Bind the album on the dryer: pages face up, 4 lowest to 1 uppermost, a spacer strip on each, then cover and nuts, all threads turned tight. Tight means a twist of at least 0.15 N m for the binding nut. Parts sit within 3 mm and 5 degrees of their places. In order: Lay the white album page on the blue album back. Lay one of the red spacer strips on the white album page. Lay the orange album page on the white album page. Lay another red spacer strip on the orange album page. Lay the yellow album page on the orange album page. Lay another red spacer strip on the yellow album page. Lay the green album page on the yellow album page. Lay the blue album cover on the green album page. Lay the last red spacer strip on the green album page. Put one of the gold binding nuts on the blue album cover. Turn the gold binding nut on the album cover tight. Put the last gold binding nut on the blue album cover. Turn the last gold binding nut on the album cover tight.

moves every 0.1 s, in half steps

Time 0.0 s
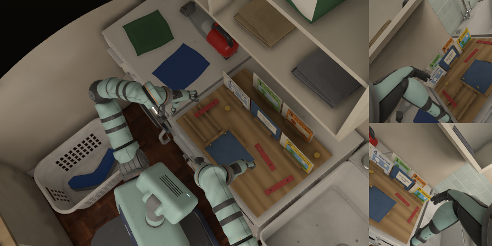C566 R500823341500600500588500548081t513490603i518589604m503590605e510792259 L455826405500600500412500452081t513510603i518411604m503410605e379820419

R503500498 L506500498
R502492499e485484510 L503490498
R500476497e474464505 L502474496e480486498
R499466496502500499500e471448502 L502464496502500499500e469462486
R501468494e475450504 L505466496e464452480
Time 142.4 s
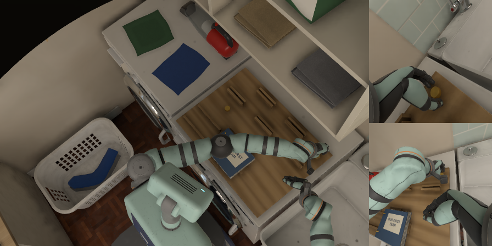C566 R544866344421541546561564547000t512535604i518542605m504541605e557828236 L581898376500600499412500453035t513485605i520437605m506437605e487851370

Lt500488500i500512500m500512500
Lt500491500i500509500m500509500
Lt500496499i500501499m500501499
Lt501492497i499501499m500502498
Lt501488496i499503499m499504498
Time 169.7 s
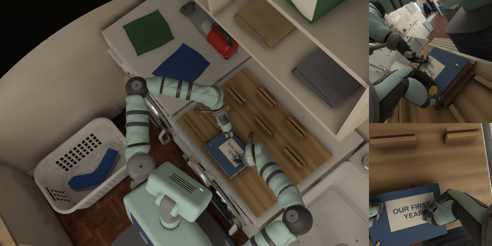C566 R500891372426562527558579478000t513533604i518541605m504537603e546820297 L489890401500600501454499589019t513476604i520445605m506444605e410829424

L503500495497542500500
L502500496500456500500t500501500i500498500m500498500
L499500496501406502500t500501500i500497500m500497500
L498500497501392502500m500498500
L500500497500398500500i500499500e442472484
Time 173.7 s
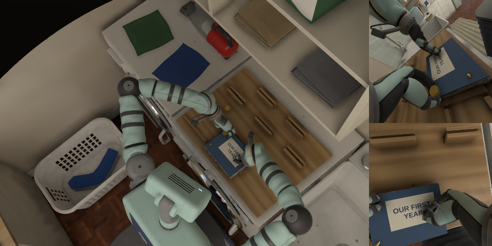C566 R500890372426562527558579478000t513533604i518542605m504537603e546819297 L489890401499600501411499546026t513479604i520440605m504441605e404827423

L502502493500408500500t499502501m501499500
L502502493500410500500
L501500494500412500500e493490495
L502500496500408500500
L505500496500398500500
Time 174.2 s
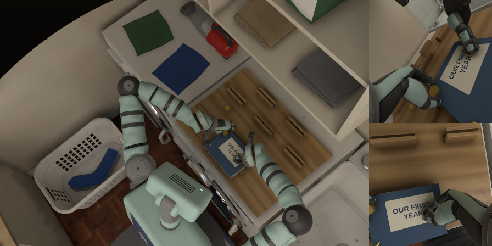C566 R500891372426562527558579478000t513533604i518542605m504536603e546820297 L489890401499600499408499462028t513481605i520440605m505440605e405822421

L505500496502392499500
L502500496502392499500
L502500496500392500500t500495500i500504500m500504500e589470481
L502502496501390502500
L502500496501424502500i500504500m500504500e556468474
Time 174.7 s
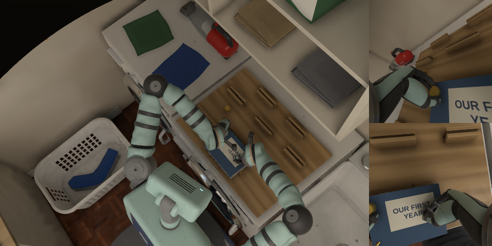C566 R500891372426562527558579478000t513533604i518542605m504536603e546819297 L490890401501600500481500402022t512478605i520444605m505443605e432814417

L502500496501510502500t500497499i500501500m500500499
L500502497500578503500t501492498i500502499m500502499
L496502498500604500500t501487496i500504498m500505498
L499500498500608500500t500487496i499505498
L500500497500608500500t500487496i499506498m500506498
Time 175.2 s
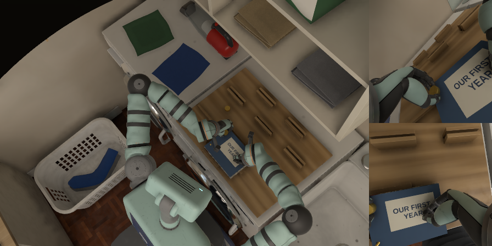C566 R500891372426562527558579478000t513533604i518542605m504537603e546819297 L489890401499600499419499441018t514475604i520444604m505444604e415821421

L500502497500608500500i499506499e394522497
L500500497500600500500t499488497
L502500496499594498500
L503500498499590498500t499489497
L503500498499588498500
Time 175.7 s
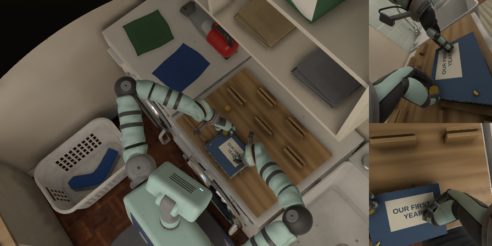C566 R500891372426562527558579478000t513533604i518542605m504536603e546820297 L489890401498600501404498528018t513475604i520444605m506444604e402823421

L503500498499594498500
L503500498497602500500
L502500496497606500500t500494498i500503499m500503499
L503500495497608500500t499500500i500501500m500501500
L503500495497560500500t500501500i500499500m500499500
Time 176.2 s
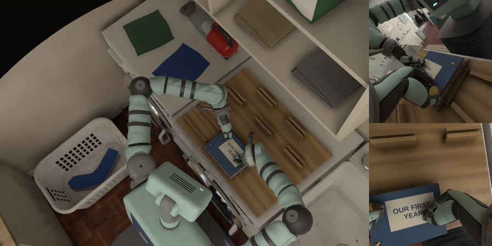C566 R500891372426562527558579478000t513533604i518542605m504536603e546820297 L490890401500600500464500593020t513477604i520444605m506444604e414831424

L502500496500472500500t500501500i500498500m500498500
L499500496501412502500t500501500i500497500m500497500
L498500497500394500500t500501500i500497500
L499500496500398500500t500501500i500498500m500499500
L501502494500404500500t500503500
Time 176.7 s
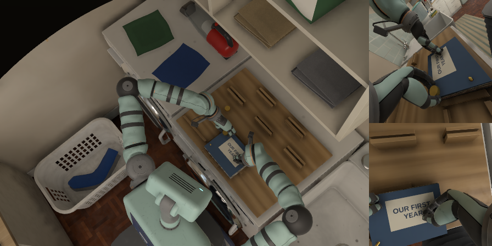C566 R500891372426562527558579478000t513533604i518542605m504537603e546820297 L489890401499600500408499539025t513478604i520441605m506441605e403827422

L502502493500410500500m500499500e471482489
L502500493500412500500
L502500496500410500500m500499501
L503502498500402500500t500501500
L505502496500396500500e548488503
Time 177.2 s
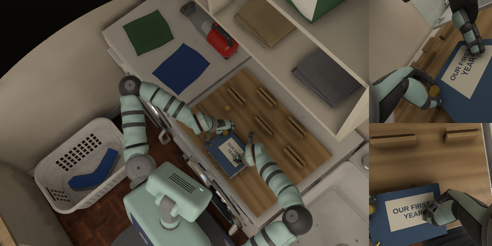C566 R500891372426562527558579478000t513533604i518542605m504537603e546820297 L489890401499600499411499454028t513481604i520440605m506440605e406823422

L505500496502392499500
L502500496501390502500t500499500m500501500
Rt501503499 L502500496501390502500t500495500i500504500m500505500
L502500496501394502500m500505500e587456465
L502500496501456502500i500504500
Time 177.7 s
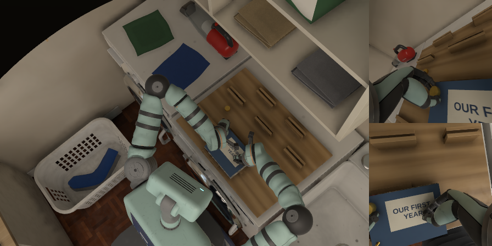C566 R500891372426562527558579478000t513533604i518542605m504536603e546820297 L490890401501600500485500401022t513478604i520444605m506444606e434813416

Rt500503499 L500500497501542502500t500497499i499500500m500501499
L498502497501592502500t501493498i499502499m500504498
L499502498500606500500t501488497i499504499m499507497e366552534
L500502497500610500500t500487496i500506498
L502500496500610500500
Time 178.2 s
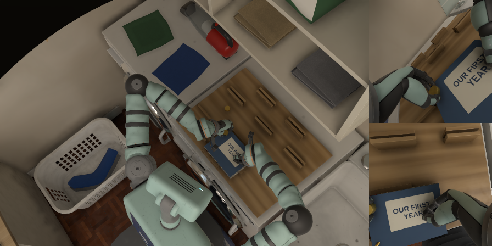C566 R500891372426562527558579478000t513533604i518542605m504537603e546820297 L489890401499600500415499448018t514475604i520444605m505445605e413821421

L502500496500604500500t499488496i499507498m500506498
L502500496499596498500t499488497
L502500496497592500500
L503500498499590498500i499506499
L503500498499590498500
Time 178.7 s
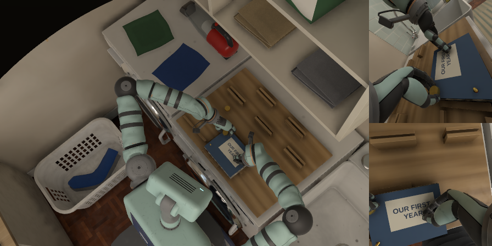C566 R500891372426562527558579478000t513533604i518542605m504537603e546820297 L489890401499600500406499534018t513475604i520444605m505445605e402824421

L503500498500596500500
L502500496499604498500t499491497i499505498m500505498
L502500496499608498500t500496499i500502499m500502499
L503500495500604500500t500501500i500499500m500499500
L502500493498570501500t500501500i500499500
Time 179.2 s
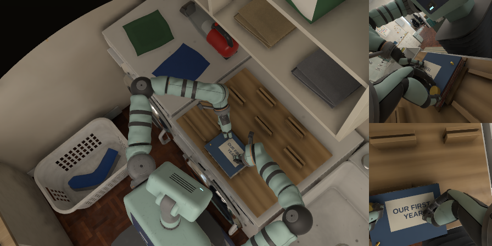C566 R500891372426562527558579478000t513533604i518542605m504536603e546820297 L490890401500600500471500596020t514477604i520444605m504444605e415832424

L501500494498528501500t499501500i500498500m500498500
Lt499501500i500497500m500497500
Lt499502500m500497500
L500502497501494502500i500499500
L500502497501458502500
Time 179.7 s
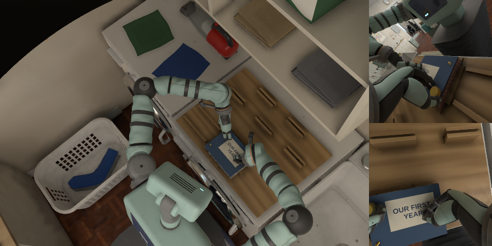C566 R500891372426562527558579478000t513533604i518542605m504536603e546820297 L490890401500600500471500596026t513479604i520441605m504441605e417832424

L500502497501418502500t500501500e426484497
L499500498502398499500
L499500498502394499500t500501500i500499500m501499500
L499502496500398500500t499501500
L502502493500406500500
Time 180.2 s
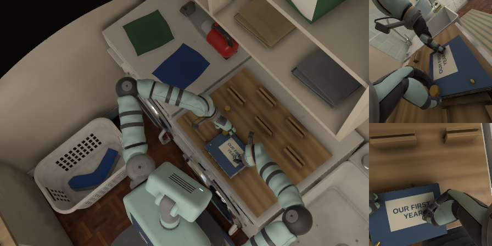C566 R500891372426562527558579478000t513533604i518542605m504537603e546820297 L489890402499600500406499533028t513480604i520440605m505440605e402826422

L502500493500410500500
L501500494500410500500t500501500
L502502496500408500500e510492500
L505500496499402498500
L505500496502394499500
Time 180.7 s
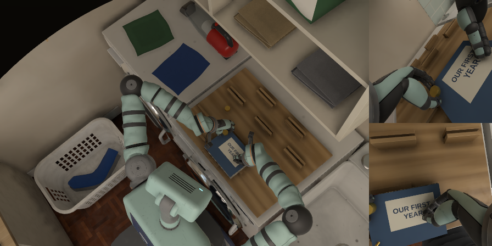C566 R500891372426562527558579478000t513533604i518542605m504536603e546820297 L489890401500600499415499447029t513481604i520440605m505440605e408822422

L502502496502390499500
L502500496500392500500t500497500i500502500m500503500e586468483
L502500496500392503500t500495500i500503500m500504500
L502500496502412503500i500503500m500504500
L502500496501490502500i500504500m500503500e491502502
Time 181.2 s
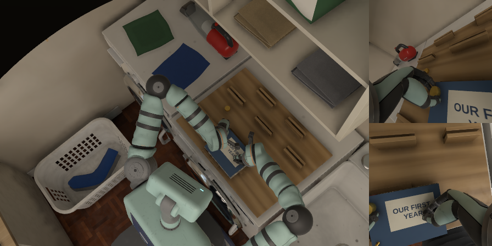C566 R500891372426562527558579479000t513533604i518542605m504536603e546820297 L490890401500600500484500401022t513478605i520443605m505444605e435812415

L500500497500568500500i500499500m499500500
L496502498500600500500t501493498i500501500m500503499
L498502497500608500500t501487496i499504499m500505498
L502500496500610500500t501486496m500505498
L503500498500608500500i499507498m500506498
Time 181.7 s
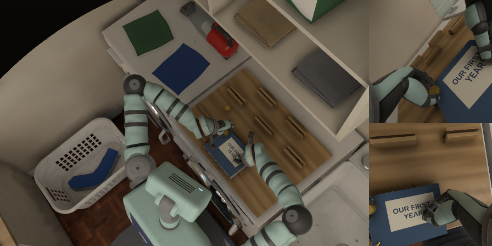C566 R500891372426562527558579478000t513533604i518542605m504537603e546819297 L489890401499600500411499455018t514475604i520443605m505445605e411822422

L502500496500600500500m500507498
L502500496499594498500
L502500496499590498500
L503500498499590498500
L503500498499592498500
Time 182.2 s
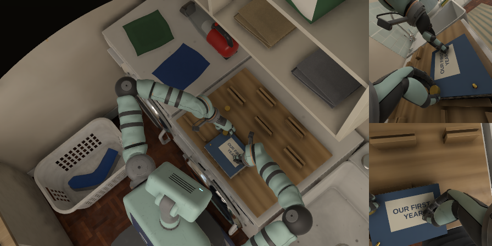C566 R500891372426562527558579478000t513533604i518542605m504536603e546819297 L489890402499600500408499540018t514475604i520444605m505445605e402825422

L502500496499600498500
L501500494500608500500t499492498i500504499m500504499
L501500494500610500500t500499500i500501500m500501500
L501500494499576498500t500501500i500499500m500499500
L501500494500492500500t500501500i500498500m500498500
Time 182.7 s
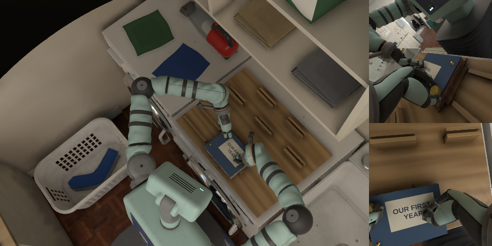C566 R500891372426562527558579478000t513533604i518542605m504536603e546819297 L490890401500600500463500593021t515477604i520443605m505444605e415832424

L499500496501420502500t500501500i500497500m500497500
L498500497501396502500t500501500m500497500e419472487
L500502497502396499500i500499500
Ri500498500 L503502495502402499500i500501500
L502500493500408500500t499502500i500501500m500499500
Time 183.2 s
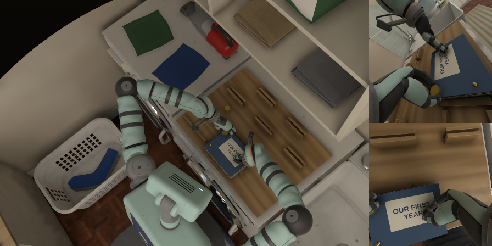C566 R500891372426562527558579478000t513533604i518542605m504536603e546820297 L489890401499600501404499527025t514479604i520441605m505441605e402825422

L499500493498410501500t499503500i500499500m500499500
L501502494500410500500i500499500
L503502495502406499500
L505500496500398500500e541490503
L503500498500392500500
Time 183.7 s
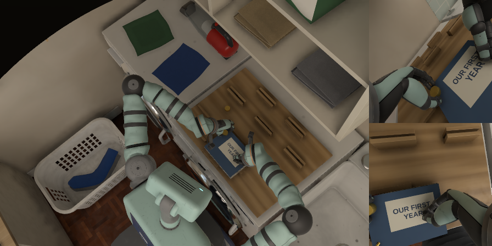C566 R500891372426562527558579478000t513533604i518541605m504536603e546820297 L489890401499600499420499441028t513481604i520441605m505440605e410822422

L502500496500390500500
L502500496502390499500t499495500i500504500m500505500
Rt500503499 L502502496501392502500e591458467
L502500496501440502500
L502500496501526502500i500499500m500500499e454512516
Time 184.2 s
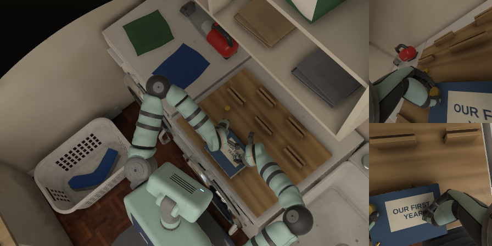C566 R500891372426562527558579479000t513533604i518541605m504536603e546819297 L490890401501600500480500402021t512478605i520444605m505444605e434812415

L499502498500586503500t501492498i499501500m500502499
L496502498500606500500t501487496i499504499m500505498
L499500498500608500500t501486496
Rt500503498 L503500498500610500500t500486496i500506499m500507498
L503500498500606500500
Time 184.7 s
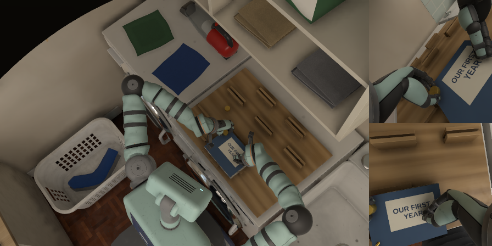C566 R500891372426562527558579478000t513533604i518541605m504536603e546820297 L489890401499600500407499462018t514475604i520445605m505445605e409822422

L500500497499598498500
L502502496499592498500
Rt500503499 L503502498499590498500i499506498
L503500498499590498500
L503500498499594498500t499489496
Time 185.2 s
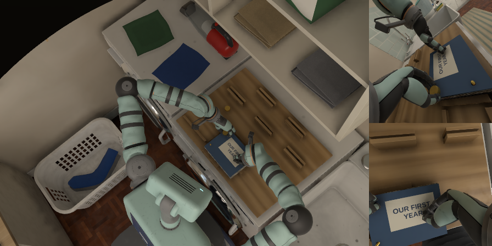C566 R500891372426562527558579478000t513533603i518541605m504536603e546820297 L489890401499600501412499547018t514475604i520445605m505445605e402825422

L502500496499602498500t499490497i499505499m500506498
L502500496497608500500t499495499i499502499m500503499
L502500496498608501500t500501500i500499500m500499500
L502500496500576500500
L502500496500532500500t500501500i500498500m500498500
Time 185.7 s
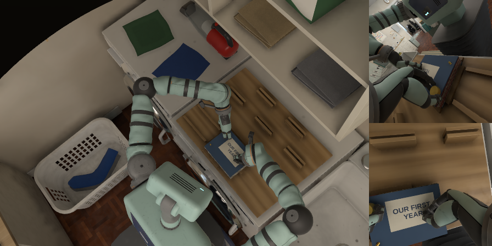C566 R500891372426562527558579478000t513533603i518541605m504536603e546819297 L490890401500600500476500597021t515477604i520443605m505444605e417833424

Lt499501500i500498500m500498500
Lt499502500i500497500m500497500
L502500496500498500500t499502500i500499500
L502502496500466500500
L499502496501424502500e429484497
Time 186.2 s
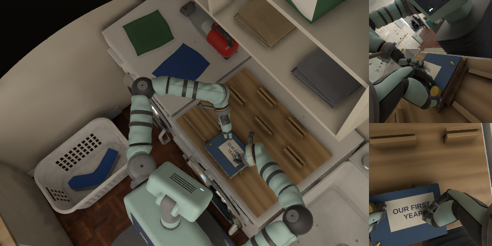C566 R500891372426562527558579478000t513532603i518541605m504536603e546820297 L490890401500600500459500591026t514480604i520441605m505441605e415832424

L498500497501400502500
L499500498502392499500t500501500i500499500
L500502497502398499500t499501500
L501502494500406500500t499502500m500499500
L502500493500410500500
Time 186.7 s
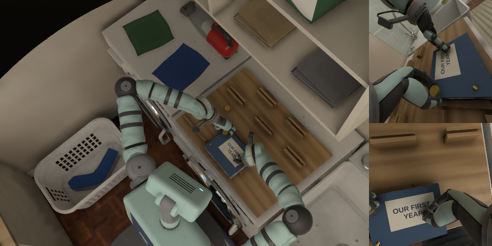C566 R500891372426562527558579478000t513533603i518541605m504536603e546820297 L489890401499600500402499520028t513481604i520440605m505440605e401825422

L501500494500410500500
L501502494499408498500e506494498
L503500495499402498500
L505500496500396500500
L503502498500392500500
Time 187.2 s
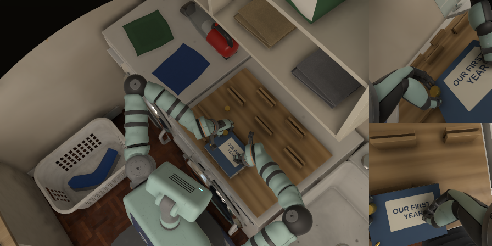C566 R500891372426562527558579478000t513533603i518541605m504536603e546820297 L489890401500600499425499434029t513482604i520440605m505440605e411822422

L502502496501390502500t499498500i500501500m500502500e587470488
L502500496501392502500t499495500i500504500m500505500
L502500496501402502500e578454464
L502500496501472502500t500496500i500504500m500504500
L500500497501556502500t501497499i499500500m500501499
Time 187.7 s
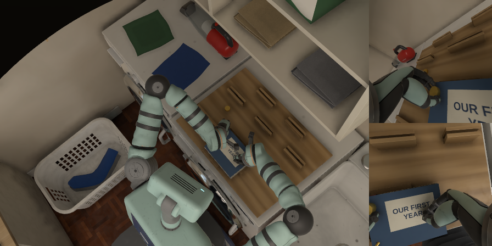C566 R500891372426562527558579479000t513532603i518541605m504536603e546820298 L490890401500600499474499403021t512478605i520444605m505444606e434812415

L497500500501598502500t501492498i499502499m500504498
L498500497500606500500t501487496i499505498m500506497
L502500496500608500500t500487496m500505498
L502502496500608500500i500507499m500505499e384526502
L500502497500602500500
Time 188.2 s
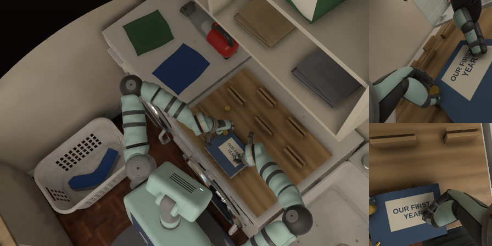C566 R500891372426562527558579478000t513533603i518541605m504536603e546820297 L489890401499600500405499469018t514475604i520444605m505445605e407822421

L502502496499596498500t499489497m500506498
L502502496497592500500
L503500498499590498500
L503500498499590498500
L502500496500598500500
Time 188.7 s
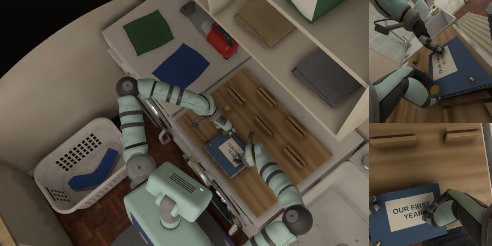C566 R500891372426562527558579478000t513532603i518541605m504536603e546820297 L489890402499600500415499552017t513475604i521443606m505446604e403825422

L502500493500608500500t498492498i499505499m500504499
L501502492499610498500t501498500i500502500m501500500
L499500493499588498500t501501500i500500499m500498500
L498500494500510500500t502501500i500499500m500497500
L499502496501432502500t501502500i500498500m500497500
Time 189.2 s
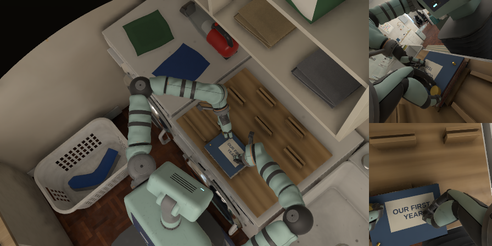C566 R500891372426562527558579478000t513532603i518541605m504536603e546819297 L489890401500600500452500588022t514477604i521443605m505444604e413831424

L498502497501398502500i500497500m500497500
L499500496502394499500t500502500
L501500494500400500500i500498500
L502500493500408500500t499502500m500499500e465476487
L502502493500410500500t499502500
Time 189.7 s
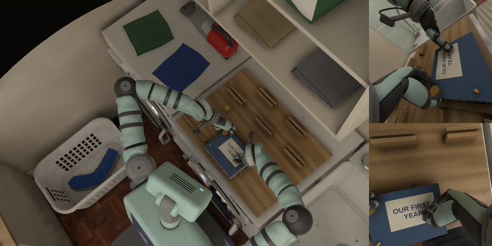C566 R500891372426562527558579478000t513532603i518541605m504536603e546820297 L489890401499600500401499514027t514480604i521440605m505441605e401824421

L502502493500410500500i499500500m500499501
L502500496500406500500
L503500498502400499500t499501500
L505500496502394499500
L503500495500390500500e579474494
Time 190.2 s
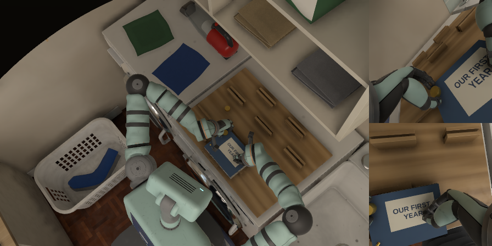C566 R500891372426562527558579478000t513532603i518541605m504536603e546820297 L489890401500600499430499428029t513481604i520440605m505440605e414821422

L502500496500390500500t500496500i500505500m500505500
L502500496501392502500
L502500496501426502500t500496500i500505500e556470474
L502500496501508502500t500498500i500501500
L499502496501578502500t501493498i500502499m500503498
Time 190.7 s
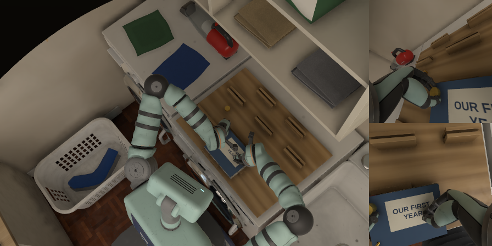C566 R500891372426562527558579479000t513532603i518541605m504536603e546819298 L490890401500600500467500406021t513478604i520445605m505444606e432813416

L496504498500604500500t501489497i499504498m500505497
L499502498500608500500t500487496i499506498m500506497
L500500497500608500500
L502500496500606500500i499507499m500505499e394518497
L502500496499600498500
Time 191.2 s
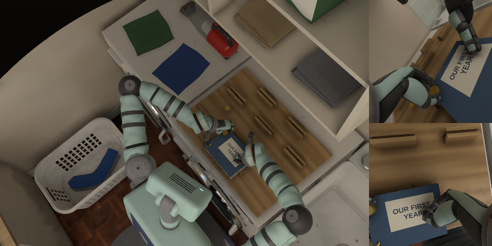C566 R500891372426562527558579478000t513532603i518541605m504536603e546820297 L489890401499600501403499476018t515475603i520445605m505446604e406822421

L502500496497594500500t497489497
L502500496499590498500
L502500496499590498500t496491498e489528506
L502502496500594500500t496494498i500506498m501503499
L501502494500604500500t499493498
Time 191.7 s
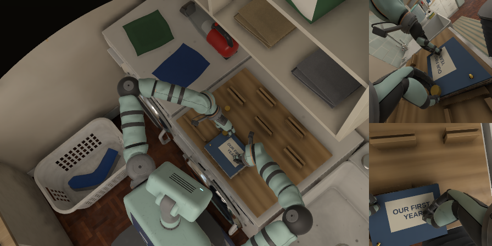C566 R500891372426562527558579478000t513532603i518541605m504536603e546819297 L489890402499600501419499559017t511475603i520444606m505447605e403826422

L499500493499610498500t501497499i500504499m500501500
L499500493499610498500t502500500i499500500m499500500
L499500493500586500500t501501500i499499500m499500500
L501500494500540500500t501501500i499498500m500499499
L499500496500510500500t500502500i500497500m500498500
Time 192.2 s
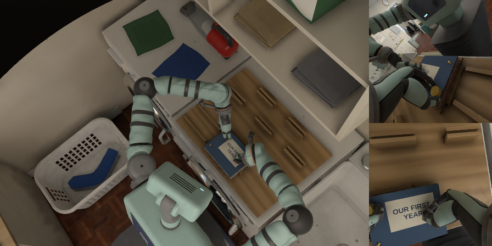C566 R500891372426562527558579478000t513532603i518541605m504536603e546819297 L489890401501600500476500597022t513478604i519442606m504445605e417833424

Lt500502500i500497500m500497500
L500502497t500502500i500497500m500497500
L502502499501488502500t500503500i500497500m500497500
L500502497501468502500i500498500m501497500e469492499
L500502497500444500500
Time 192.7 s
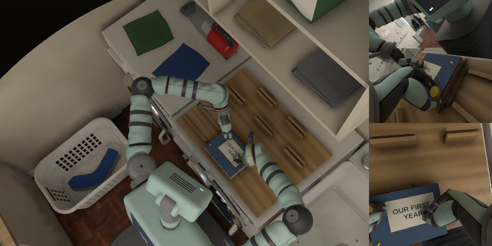C566 R500891372426562527558579478000t513532603i518541605m504536603e546819297 L489890401500600500461500592029t512481604i519438606m505441605e415831424

L500502497500422500500t500501501i501501500m501498501
L499502498500410500500
L500500497500406500500m500499500
L501500494500406500500
L501502494500408500500
